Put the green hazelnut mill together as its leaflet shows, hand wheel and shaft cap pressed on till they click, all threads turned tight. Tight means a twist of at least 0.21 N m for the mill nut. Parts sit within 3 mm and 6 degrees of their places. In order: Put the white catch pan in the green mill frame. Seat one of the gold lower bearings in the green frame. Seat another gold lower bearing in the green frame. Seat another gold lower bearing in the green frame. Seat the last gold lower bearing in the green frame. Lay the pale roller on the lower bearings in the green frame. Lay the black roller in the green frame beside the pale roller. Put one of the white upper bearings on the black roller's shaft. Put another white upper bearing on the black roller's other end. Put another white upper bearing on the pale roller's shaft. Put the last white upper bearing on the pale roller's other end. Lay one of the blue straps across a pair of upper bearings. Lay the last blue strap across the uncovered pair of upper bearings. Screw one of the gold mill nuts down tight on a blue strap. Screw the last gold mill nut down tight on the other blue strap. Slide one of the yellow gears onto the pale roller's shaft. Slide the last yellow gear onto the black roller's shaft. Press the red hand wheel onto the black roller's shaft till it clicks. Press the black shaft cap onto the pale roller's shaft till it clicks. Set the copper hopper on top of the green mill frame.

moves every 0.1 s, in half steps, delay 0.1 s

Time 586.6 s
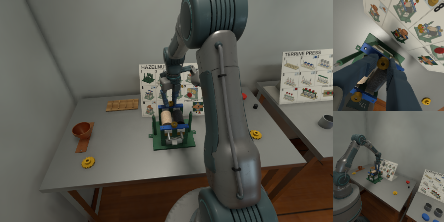C542 R506642423500600501591499542027e521523345

R500502497500500500511
hold
hold
hold
R502498499500494500500
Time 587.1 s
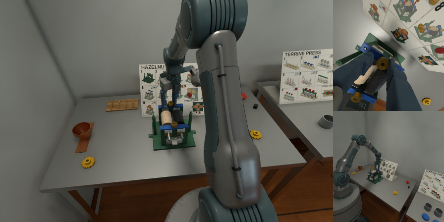C542 R506642423500600501591499542038e521523345

R501494504500464500500
R501492510500428500500
R495494512500400500500
R489496509500386500500
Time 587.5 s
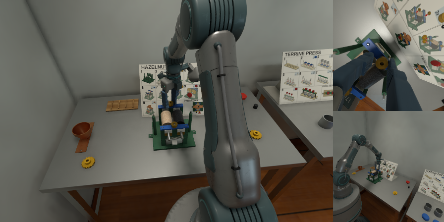C542 R506641424500600500571500570038e521524346

R484498506500380500500
R483498502501380502500
R482496497501378502500
R483496493501378502500
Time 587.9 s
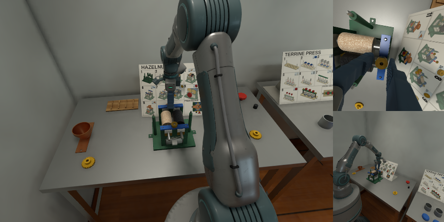C542 R502642426500600500493500600038e520525348

R484496490500378500500
R487498488500380500500
R488498484500380500500
R493498483500380503500
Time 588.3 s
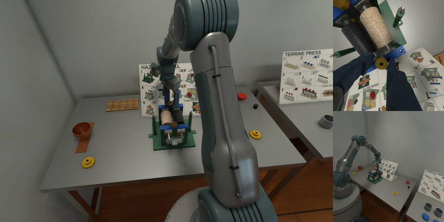C542 R499641424501600500418500558038e518525347

R497498479498378501500
R503498479498378501500
R504498480500378500500
R508498482500380500500
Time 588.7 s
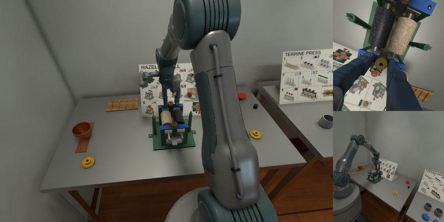C542 R498641420500600500404500474038e518523344

R512496484500380500500
R517498485498380501500
R518498490498378501500
R517498493500378500500
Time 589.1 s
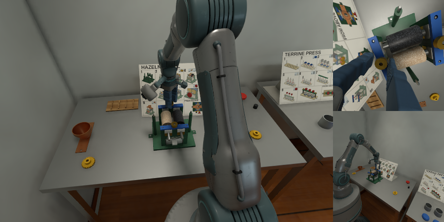C542 R501642417500600500458500409038e519521342

R519496497500378500500
R520496501500380500500
R518498505500380500500
R515498508502380499500
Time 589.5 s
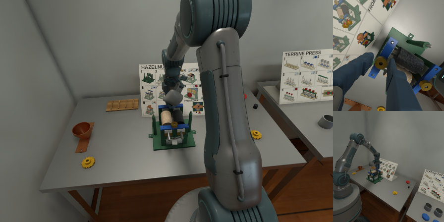C542 R505641417500600500543500410038e521520342

R509498511502390499500
R502498511502408499500
R499498508500446500500
R500496503500480500500
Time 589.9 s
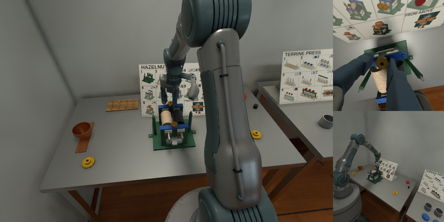C542 R506641420500600501593500464038e521522344

hold
R502498496
R500498497500500500462
hold
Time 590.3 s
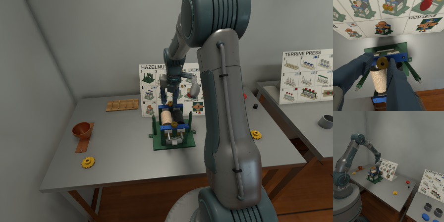C542 R506641420500600501594500465038e521522344

hold
hold
R502498496500508500500
R502498493500538500500
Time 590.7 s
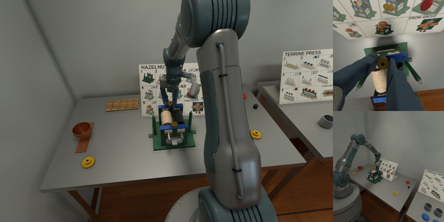C542 R506641420500600500594500465027e521522344

R498498489500572500500
R497498487500600500500
R494498487500614500500
R489498488500620500500
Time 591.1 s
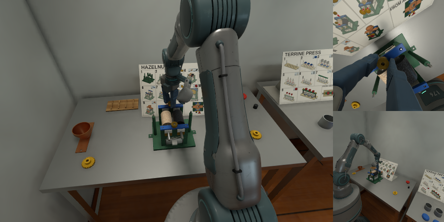C542 R505641419500600501561500421027e521521343

R489498491500622500500
R488498495500624500500
R487498498500624500500
R487498501501622502500
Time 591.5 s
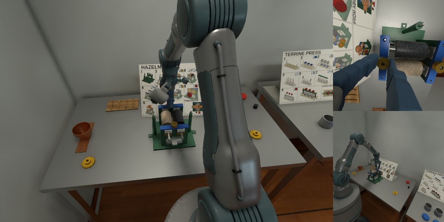C542 R501641418501600500468500405027e519521343

R490498504501622502500
R491498505501622502500
R494498508501622502500
R495498510500622500500
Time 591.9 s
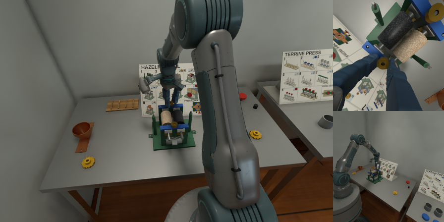C542 R500641420501600500411500454027e518522344

R498498510500624500500
R502498511502624499500
R505498509502624499500
R508498509502622499500
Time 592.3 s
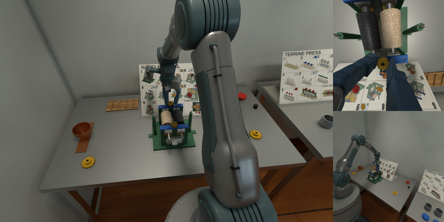C542 R500641423500600500413500549027e518524346

R511498506502622499500
R512498505502622499500
R515498502500624500500
R516498500499624498500
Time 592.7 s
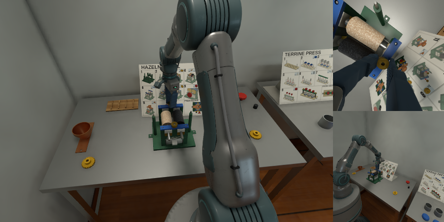C542 R502642425499600500472499596027e519524347

R516498497499622498500
R515498492499620498500
R513498491499618498500
R511498488499610498500
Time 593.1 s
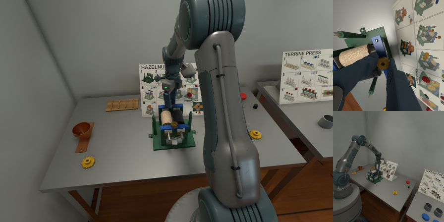C542 R505642424499600501556499583027e521524346

R508498488499592498500
R505498490499556498500
hold
hold
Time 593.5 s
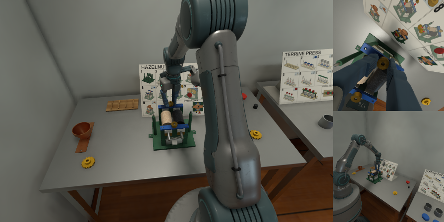C542 R506642423500600501591499541027e521523345

hold
R502498499498500501511
hold
hold
hold
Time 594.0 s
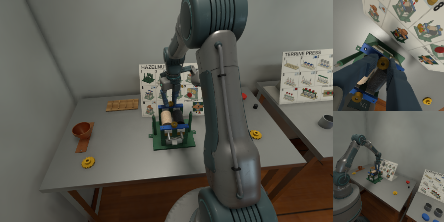C542 R506642423500600501591500541036e521523345

R500498497
hold
R500498500500480500500
R501498507500444500500
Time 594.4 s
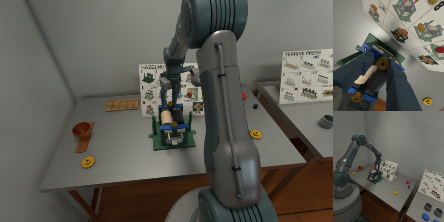C542 R506642423500600500589500545038e521523346

R499498511500412500500
R494498511500392500500
R485496508501382502500
R481496503501378502500
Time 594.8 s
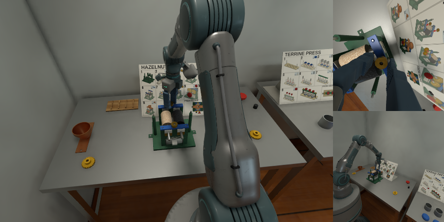C542 R504642425500600500536500593038e520525347

R482496500503378500500
R483498496503380500500
R485498492500380500500
R485498489500378500500
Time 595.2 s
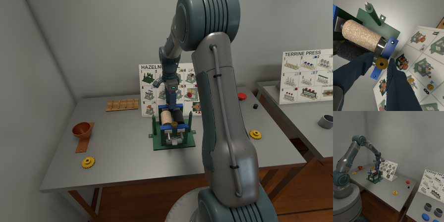C542 R501642425500600501461500592038e519525347

R488498486498378501500
R490496482500380503500
R494496481500380503500
R498498480500378500500
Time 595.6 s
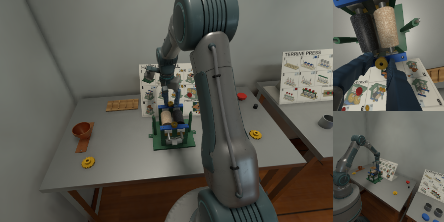C542 R498642423500600500404500529038e518524346

R503498479500378500500
R507498481500380500500
R511496482500380500500
R515498484500378500500
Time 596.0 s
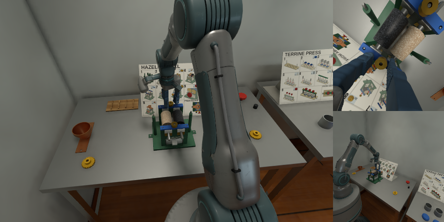C542 R499642418501600501423501436038e518522343

R516498488498378501500
R519498491497380500500
R519498494499380498500
R519498497500378500500
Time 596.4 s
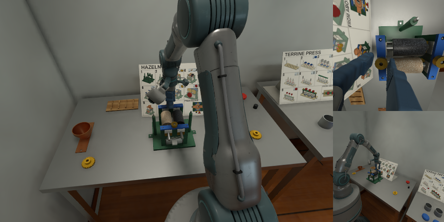C542 R502642417500600500490500401038e519521342

R518496503500378500500
R518496508500380500500
R512498511500386500500
R505498512500396500500
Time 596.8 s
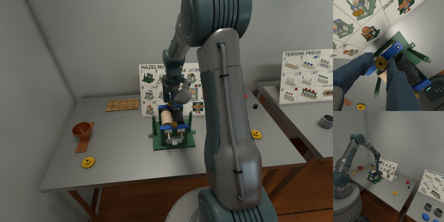C542 R506642418500600500570500428038e521521342

R501498510502424499500
R501498504502464499500
hold
hold
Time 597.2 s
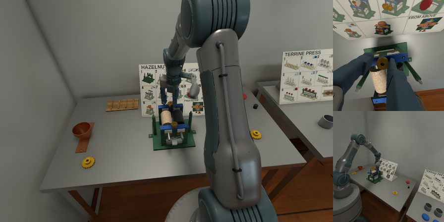C542 R506642420501600500594500465038e521522344

R500496497500500500462
hold
hold
hold
hold
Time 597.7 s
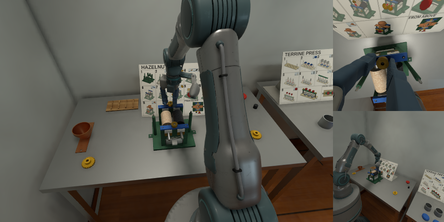C542 R506642420501600500594500465027e521522344

hold
R503498497500508500500
R502498493500538500500
R499498490501572502500
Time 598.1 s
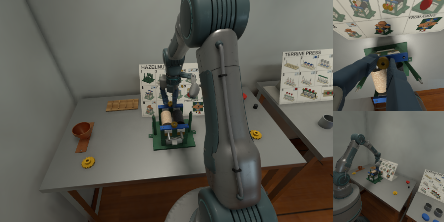C542 R506642420501600500593499464027e521522344

R495498488500600500500
R492498488500614500500
R491498489500620500500
R489498491501622502500
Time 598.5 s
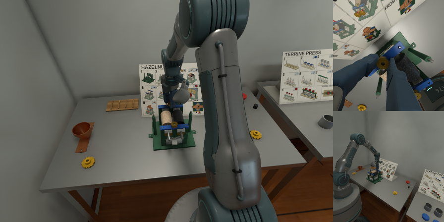C542 R504642418501600500543500410027e520521343

R488498495501622502500
R489498496501622502500
R489498499501622502500
R490498504501622502500
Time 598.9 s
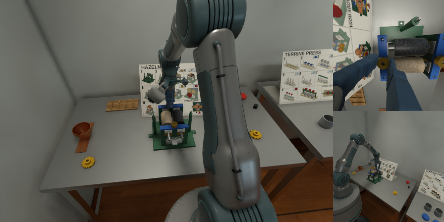C542 R501642418501600500468500405027e519521343

R491498505501622502500
R494498508501622502500
R497498508500622500500
R499498508500622500500
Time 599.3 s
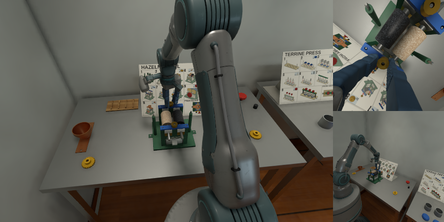C542 R499642420500600500407500464027e518523344

R502498509502622499500
R505498509502624499500
R508498509500624500500
R511498506500622500500
